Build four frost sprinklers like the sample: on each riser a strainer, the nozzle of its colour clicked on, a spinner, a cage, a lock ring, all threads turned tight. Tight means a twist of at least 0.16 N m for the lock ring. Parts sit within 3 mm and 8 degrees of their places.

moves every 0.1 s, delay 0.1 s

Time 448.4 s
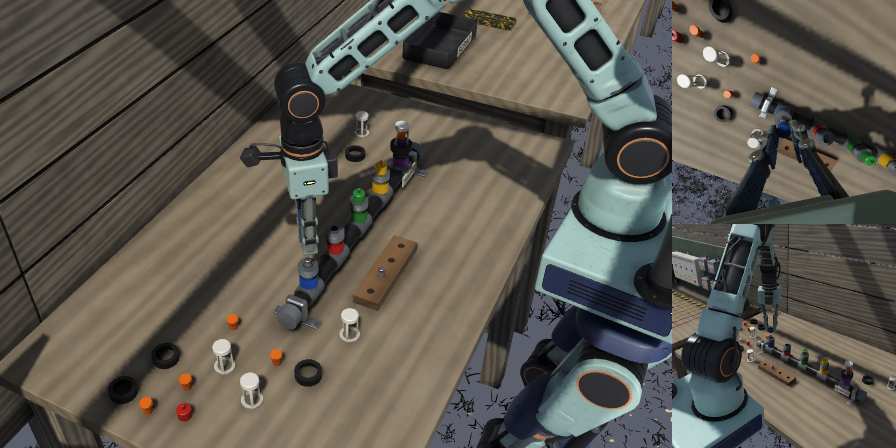C540 R485710489501600500480500598021e557592500

hold
hold
R500500500
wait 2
R500502500
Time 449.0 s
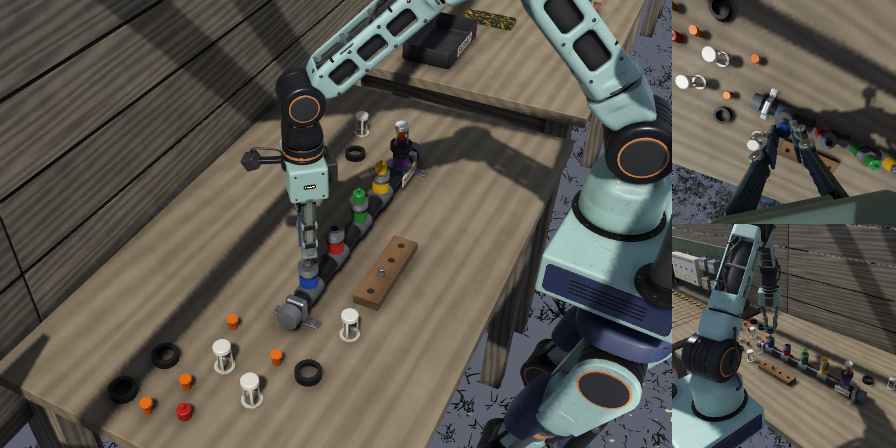C540 R485711489500600500480500598021e557592500

R500505500
R500508500
R500509500
R500509500
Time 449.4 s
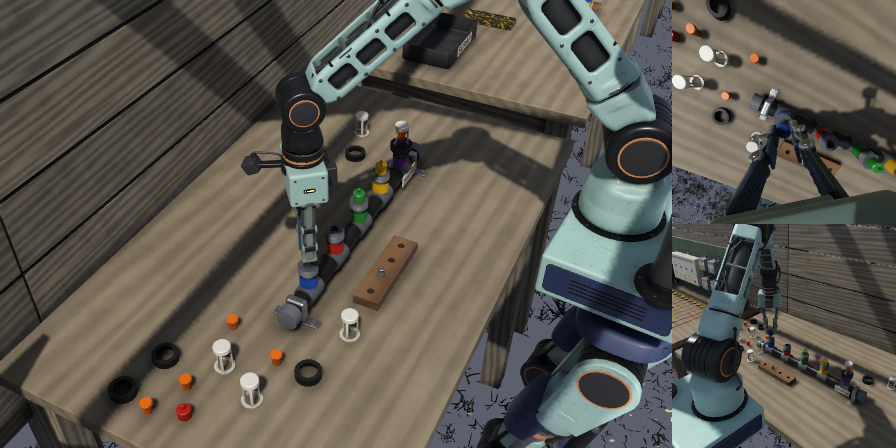C540 R485714489500600500480500598021e556593500

R500508500
R500507500
R500506500
R500507500
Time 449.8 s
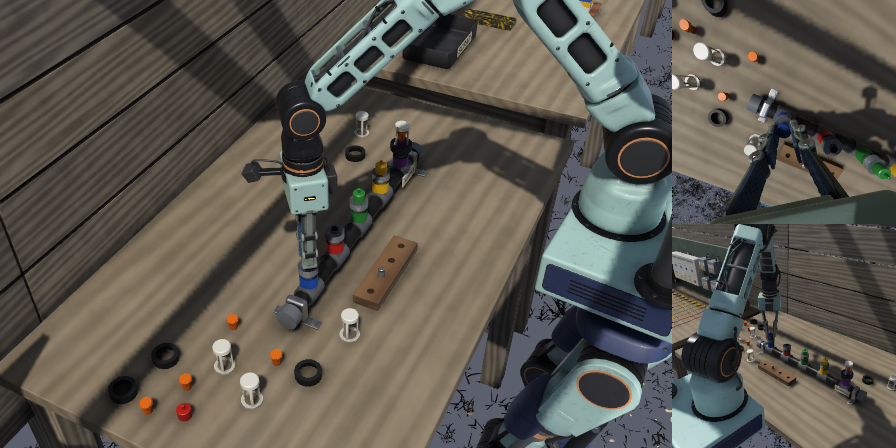C540 R485717489500600500480500598021e554595500

R501509500
R501512500
R501516500
R501516500
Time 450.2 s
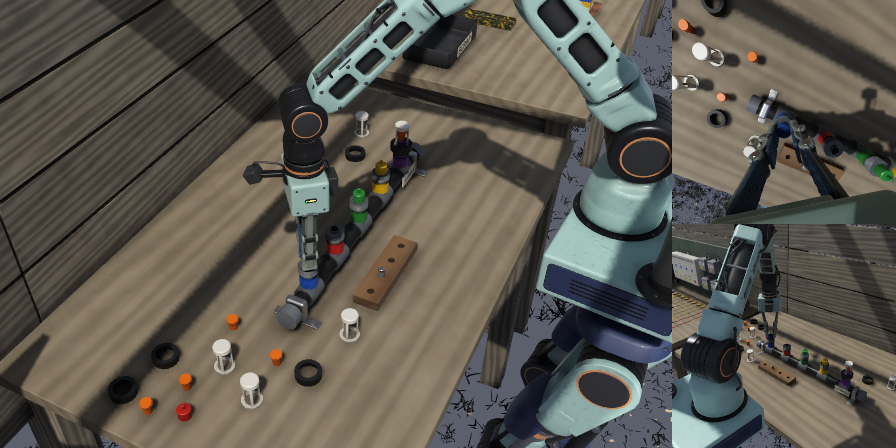C540 R485718489499600500480500598021e554595500

hold
hold
R501511500
R500507500
R500503500
